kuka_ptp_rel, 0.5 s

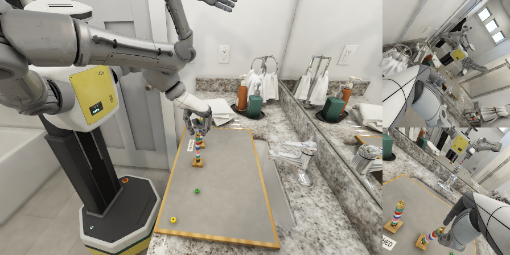R joints 117 61 -104 108 -99 57 -109, 603 -123 165, -1 -2 -100, 100 8 -1, 10, tips 16 32 134, 16 69 135, 7 47 79, -11 43 71. L joints 74 57 -2 119 68 -99 136, 608 229 552, 50 -85 -19, -77 -53 35, 104, tips 9 10 133, 25 -112 135, 7 -113 135, -11 -113 131. Torso joints 677. Base. Camera 716 -609 512, -23 80 -55, 97 26 -2

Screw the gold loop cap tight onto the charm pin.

R: PTP_REL {A1 -6.26, A2 4.69, A3 3.00, A4 -2.77, A5 12.36, A6 -11.02, A7 -35.01}
R: GRIP(0.0)
R: SET_thumb({thumb_x 0.2, thumb_y 7.1, thumb_z -0.2})
R: SET_index({index_x 1.0, index_y -8.5, index_z 0.1})
L: PTP_REL {A1 0.04, A2 0.03, A3 0.04, A4 0.06, A5 0.05, A6 -0.05, A7 0.05}
